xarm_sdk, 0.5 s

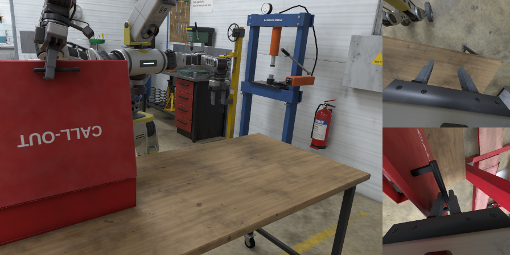R 376 -665 455, 15 -30 -94, 90 -35 25, 14. L 302 359 225, 0 0 -100, 36 93 0, 59. Base. Camera 1152 -1121 573, -54 79 -28, 81 58 5
right.set_servo_cartesian([376.1, -664.8, 454.5, 164.9, 12.8, 65.5])
right.set_gripper_position(109)
left.set_servo_cartesian([302.4, 358.6, 224.8, 180.0, 0.1, 159.2])
left.set_gripper_position(456)
base.move(0.0, 0.0, 0.0)

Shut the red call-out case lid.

right.set_servo_cartesian([431.7, -629.9, 454.4, 164.4, 12.6, 70.2])
right.set_gripper_position(108)
left.set_servo_cartesian([305.1, 356.2, 224.8, 180.0, 0.2, 159.2])
base.move(0.0, 0.0, -5.1)
